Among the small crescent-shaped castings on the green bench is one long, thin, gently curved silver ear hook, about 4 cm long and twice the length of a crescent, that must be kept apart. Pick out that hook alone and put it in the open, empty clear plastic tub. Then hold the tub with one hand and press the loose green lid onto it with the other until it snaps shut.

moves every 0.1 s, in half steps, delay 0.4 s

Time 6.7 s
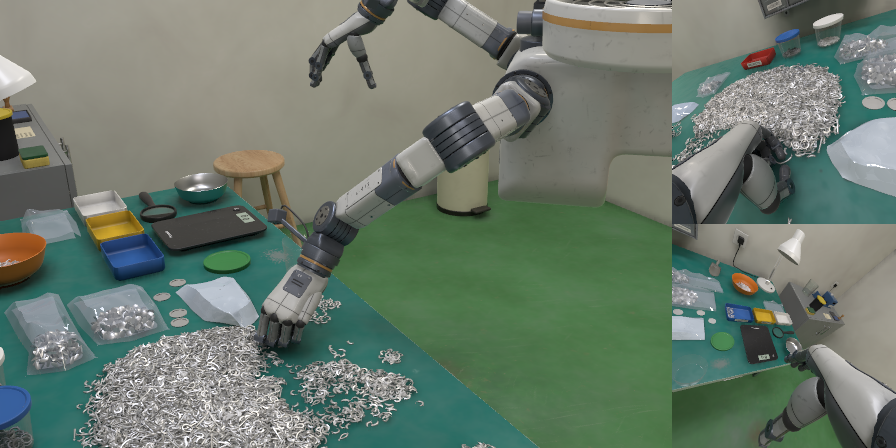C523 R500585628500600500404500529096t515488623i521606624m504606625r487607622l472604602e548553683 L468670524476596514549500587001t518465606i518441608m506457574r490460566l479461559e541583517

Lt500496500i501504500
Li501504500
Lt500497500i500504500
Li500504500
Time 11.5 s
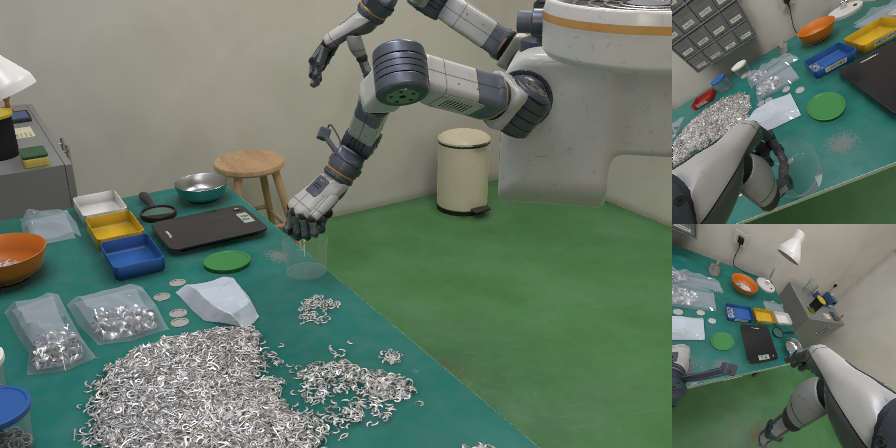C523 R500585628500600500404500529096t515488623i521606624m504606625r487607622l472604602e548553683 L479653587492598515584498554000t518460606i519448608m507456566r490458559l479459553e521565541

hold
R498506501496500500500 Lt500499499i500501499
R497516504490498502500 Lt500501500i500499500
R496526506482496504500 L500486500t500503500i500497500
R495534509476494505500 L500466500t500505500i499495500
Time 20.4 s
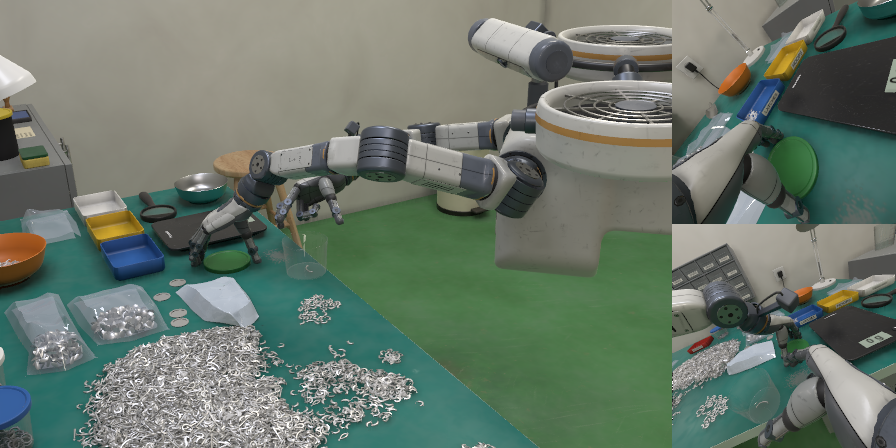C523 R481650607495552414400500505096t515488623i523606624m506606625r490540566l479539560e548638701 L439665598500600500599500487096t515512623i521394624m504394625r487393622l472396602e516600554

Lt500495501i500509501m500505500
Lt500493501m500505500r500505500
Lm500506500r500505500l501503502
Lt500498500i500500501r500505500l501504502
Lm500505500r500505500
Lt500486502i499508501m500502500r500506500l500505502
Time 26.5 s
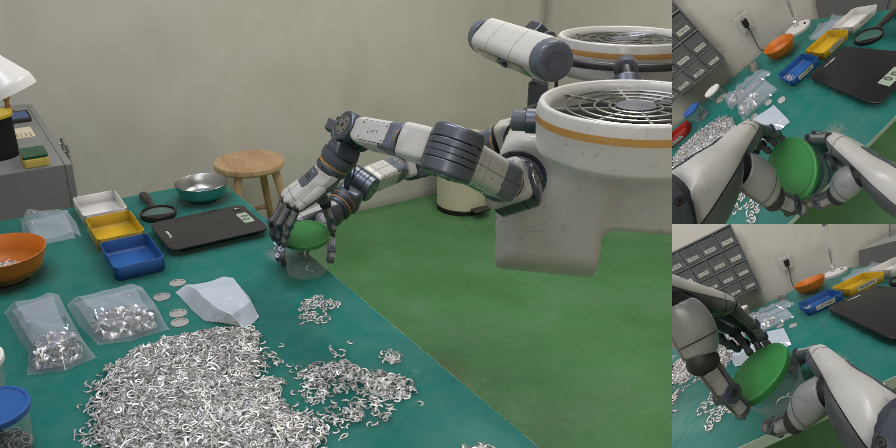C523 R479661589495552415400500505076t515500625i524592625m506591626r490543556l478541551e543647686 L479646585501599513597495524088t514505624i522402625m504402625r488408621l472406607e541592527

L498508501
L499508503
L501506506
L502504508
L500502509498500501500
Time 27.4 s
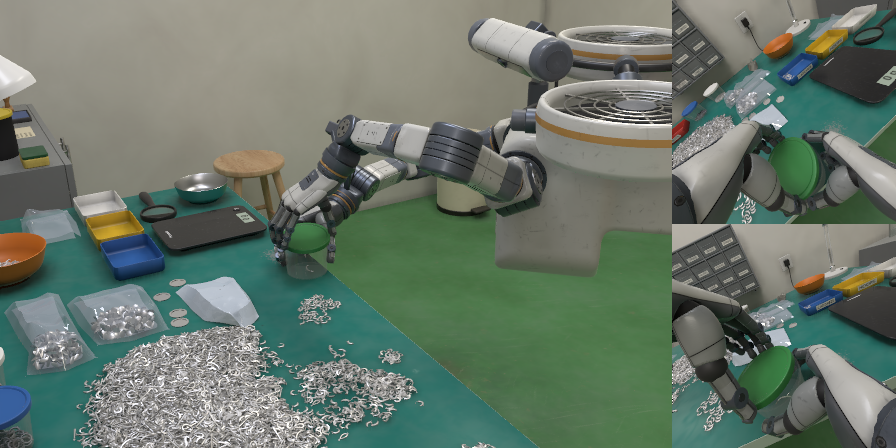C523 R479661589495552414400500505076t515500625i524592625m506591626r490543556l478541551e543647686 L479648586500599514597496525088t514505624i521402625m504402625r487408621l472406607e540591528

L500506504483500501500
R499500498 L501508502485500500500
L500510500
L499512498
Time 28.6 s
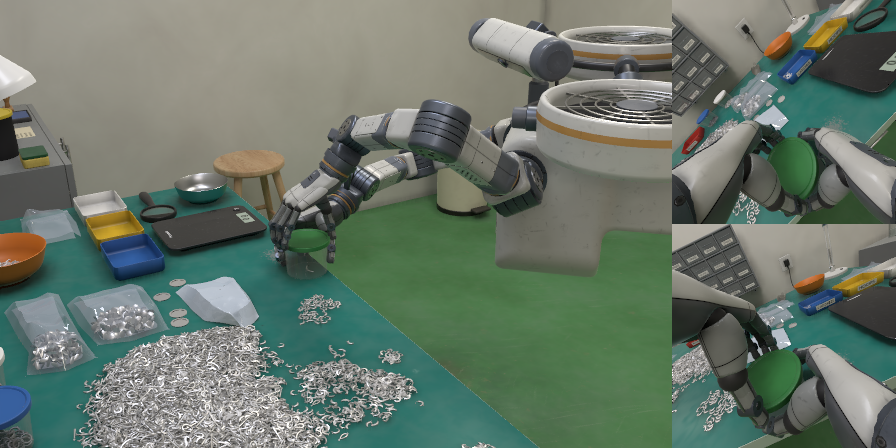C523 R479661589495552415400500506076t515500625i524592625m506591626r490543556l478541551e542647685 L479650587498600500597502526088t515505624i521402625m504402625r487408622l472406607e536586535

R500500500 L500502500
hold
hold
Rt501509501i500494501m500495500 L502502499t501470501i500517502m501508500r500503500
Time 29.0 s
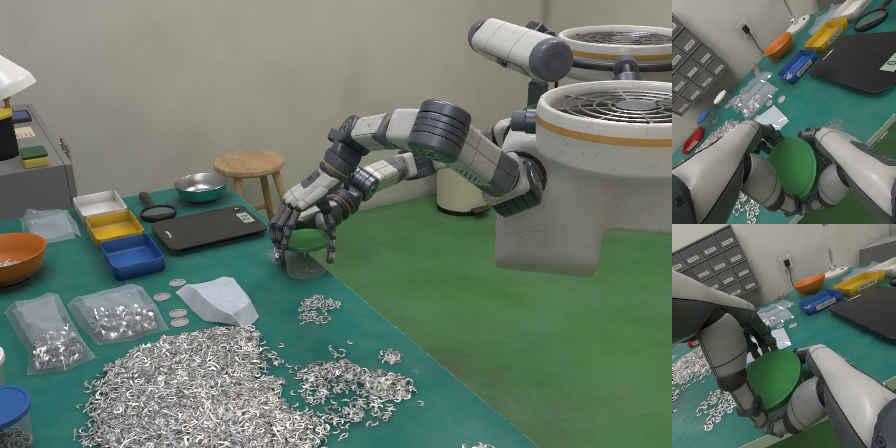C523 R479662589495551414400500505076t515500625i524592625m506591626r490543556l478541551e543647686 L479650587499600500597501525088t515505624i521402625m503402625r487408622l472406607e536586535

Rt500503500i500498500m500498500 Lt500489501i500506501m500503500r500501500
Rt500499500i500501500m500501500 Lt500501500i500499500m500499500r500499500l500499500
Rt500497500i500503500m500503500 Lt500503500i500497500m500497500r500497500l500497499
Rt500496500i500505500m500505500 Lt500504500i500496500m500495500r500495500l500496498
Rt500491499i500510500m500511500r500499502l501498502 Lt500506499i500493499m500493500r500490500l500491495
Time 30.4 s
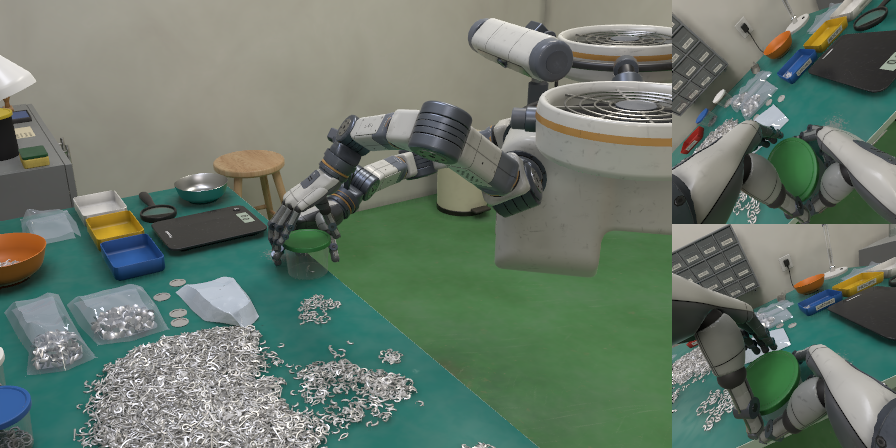C523 R479660591495552414400500506096t515491624i524603625m506603626r490541562l478539556e543646689 L479648587499600500597501525096t515513623i521394624m503393625r487394622l472398604e538586534

R503468554 L483468444
R502474541r500499501 L487476458
R500484524 L493486475
R500494509
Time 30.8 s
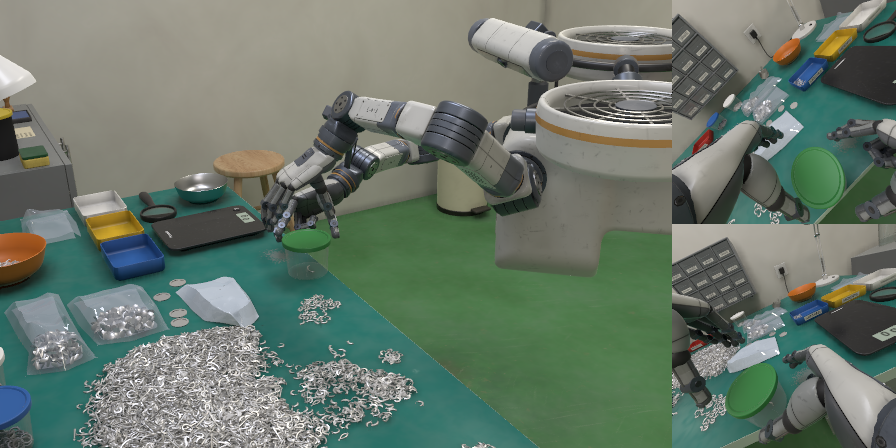C523 R480652605495552414400500506096t515491624i524603625m506603626r490541564l479539559e547639700 L476635578499600500597501526096t515512623i521394624m503393625r487394622l473398604e543587528

hold
hold
hold
L500500500
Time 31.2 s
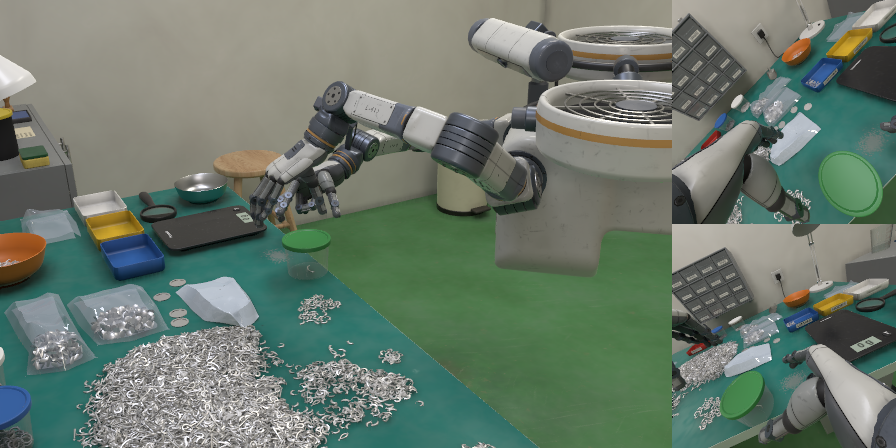C523 R481647612495552414400500505096t515491624i524603625m506603626r490540566l478539559e550636704 L474631570499600500597500526096t515512623i521394624m503393625r487394622l473398604e545589526

hold
hold
hold
hold
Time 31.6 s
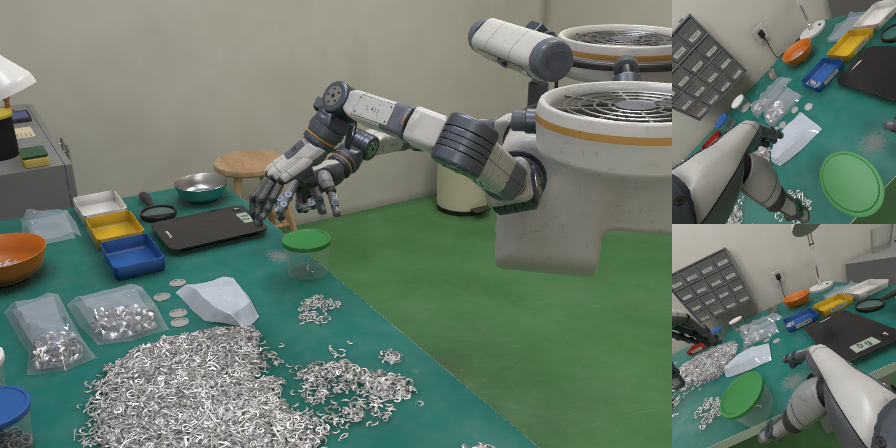C523 R480647612495552415400500505096t515491624i524603625m506603626r490540566l478539559e550636704 L474631570499600500597501526096t515512623i521394624m503393625r487394622l472398604e545589526

hold
hold
hold
hold
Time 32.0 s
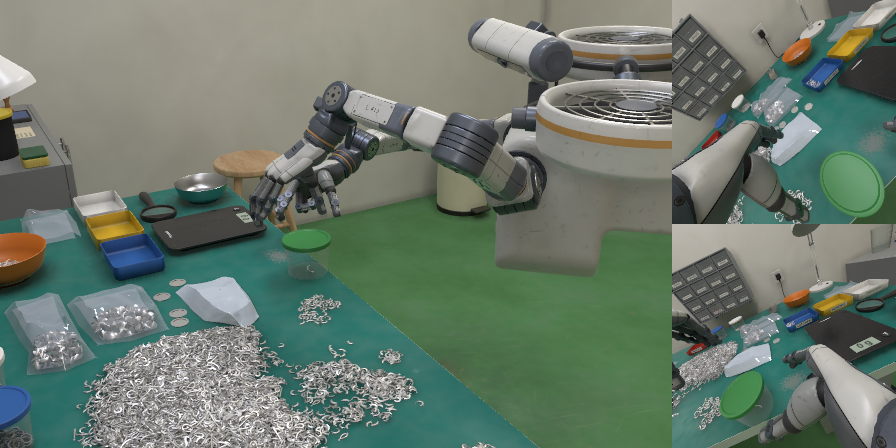C523 R480647612495552415400500505096t515491624i524603625m506603626r490540566l478539559e550636704 L474631570499600500597501526096t515512623i521394624m503393625r487394622l472398603e545589526

hold
hold
hold
hold
hold
hold
hold
hold
hold
hold
hold
hold
hold
hold
hold
hold
hold
hold
hold
hold
Ll500499499
done
